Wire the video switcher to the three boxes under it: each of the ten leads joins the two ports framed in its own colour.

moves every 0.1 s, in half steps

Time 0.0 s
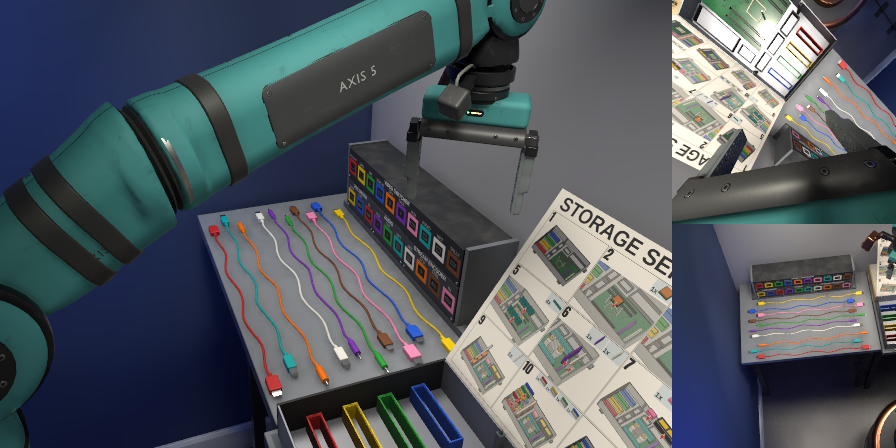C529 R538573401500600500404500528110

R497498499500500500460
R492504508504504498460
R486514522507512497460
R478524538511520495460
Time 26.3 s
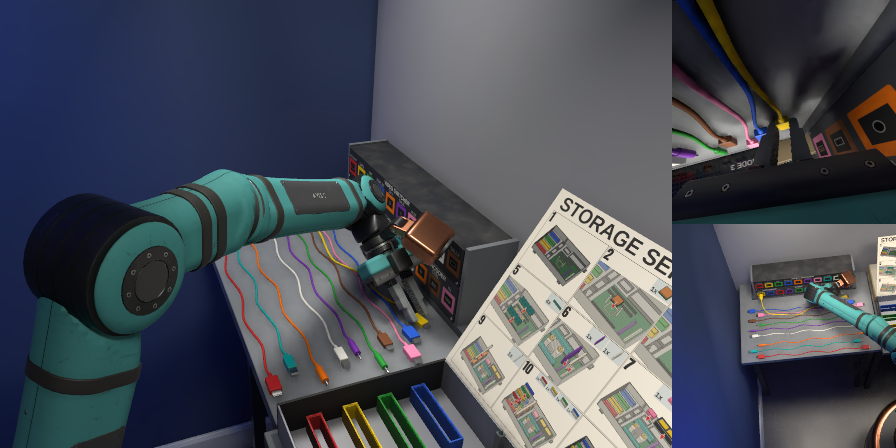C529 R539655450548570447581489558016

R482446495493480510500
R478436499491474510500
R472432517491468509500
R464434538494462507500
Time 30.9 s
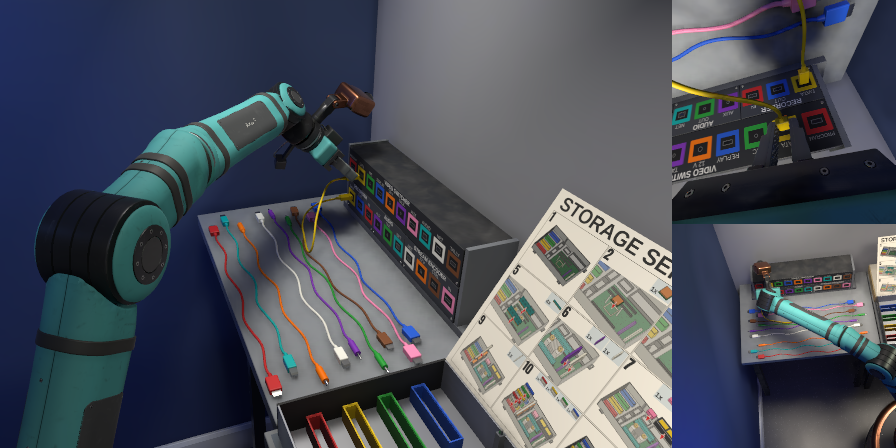C529 R511626539565571528464496593016

R515496504
R518498507
R521498508
R523498507
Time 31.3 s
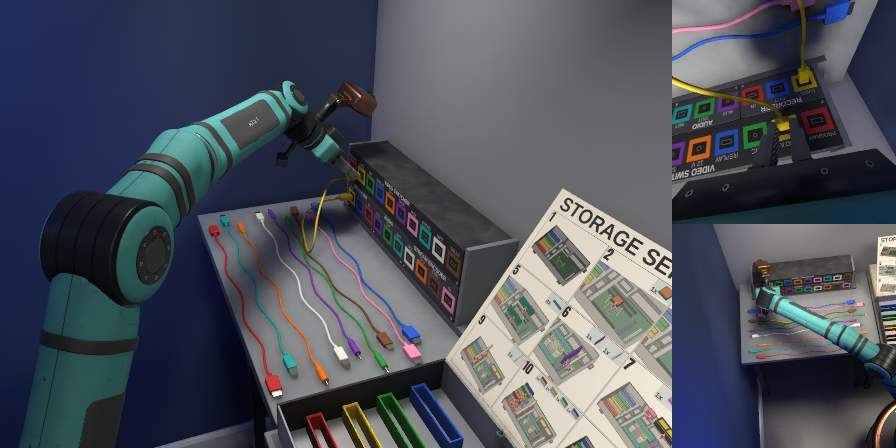C529 R512626539564572527465497594016

R526498510
R528498509
R501498497502500499500
R502498499503500497500
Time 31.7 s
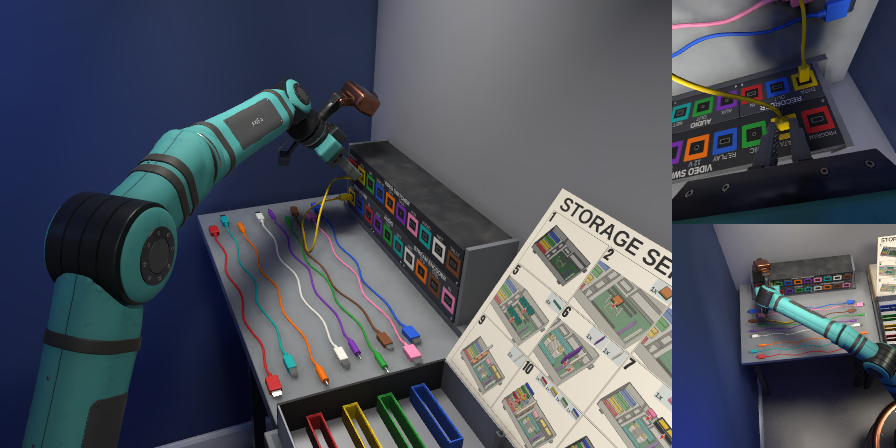C529 R513626540563573526465497594016

hold
R504498498
hold
hold
R504498498503500497521
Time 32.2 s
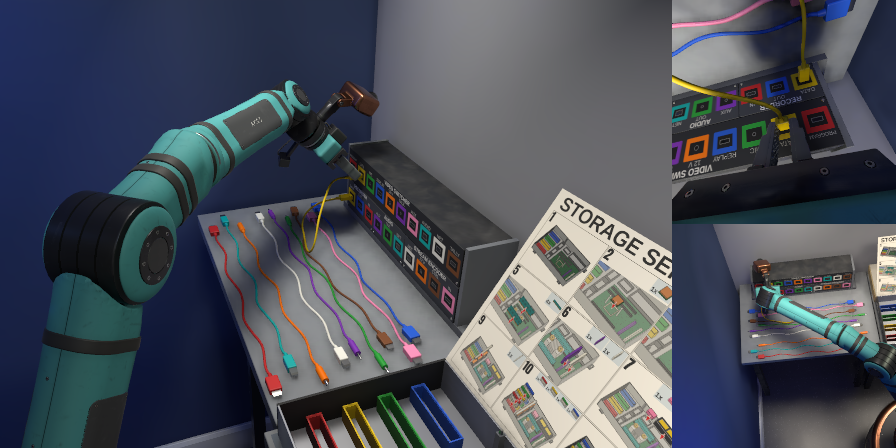C529 R513626540564572527464497593016

R502500499
R497498497
R491494495
R485484491
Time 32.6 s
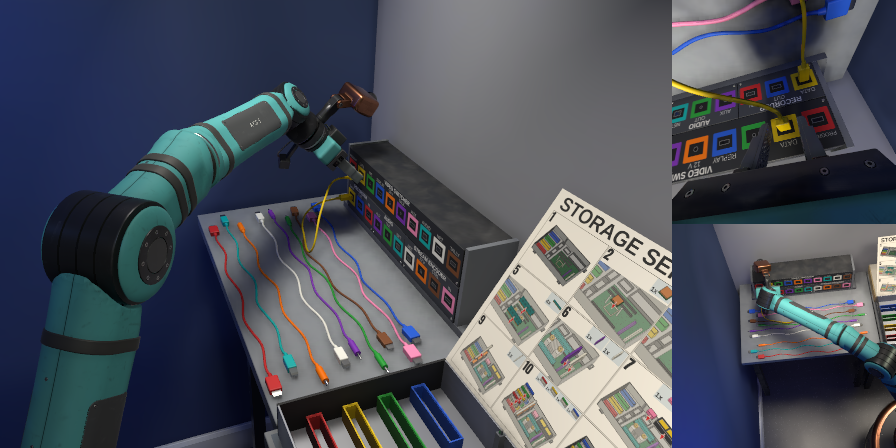C529 R513626540565571528464496593037

R479474492
R469460490500496500500
R462452493500490500500
R460458498499480498500
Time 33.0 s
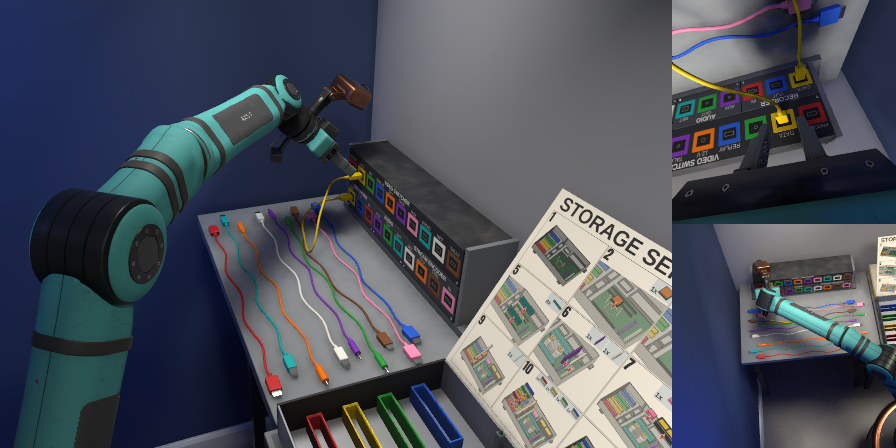C529 R508621538564571529462496593037

R460470509499470498500
R463482516500462500500
R464488523500456500500
R467494524500454500500
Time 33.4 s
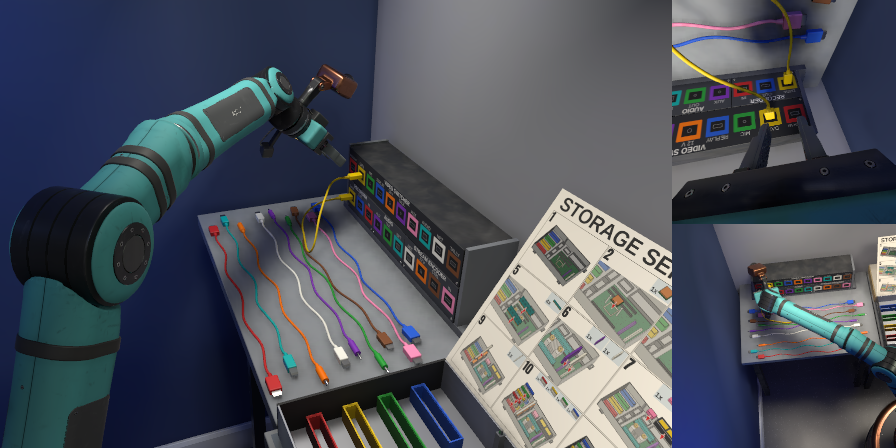C529 R502617541557571541444497583037

R468498527500454500500
R470498526500454500500
R470498526500452500500
R470502526499452498500
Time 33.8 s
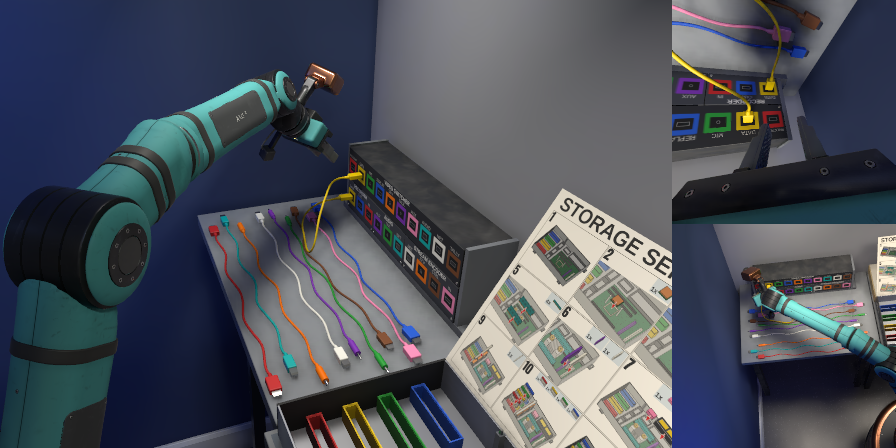C529 R496617546544571554424498565037

R470506526499452498500
R471514528500452500500
R474520529500452500500
R478530529500454500500
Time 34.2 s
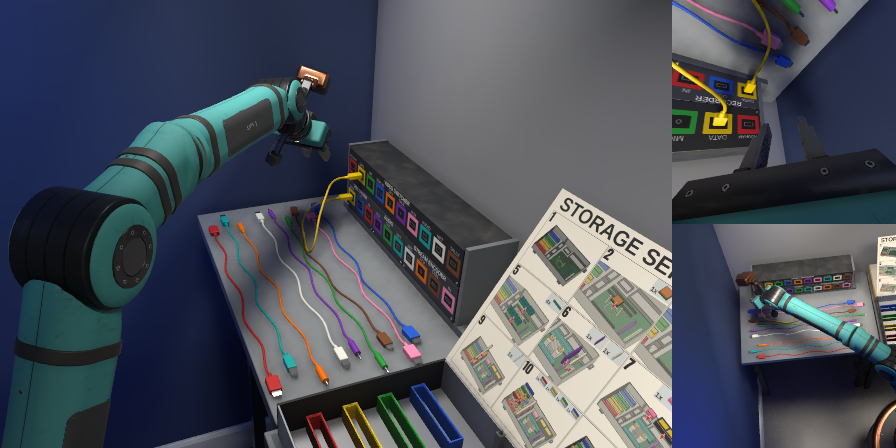C529 R491620551528571564409500540037

R481544530502454499500
R488570532502458499500
R496592530500462500500
R507606525500470500500
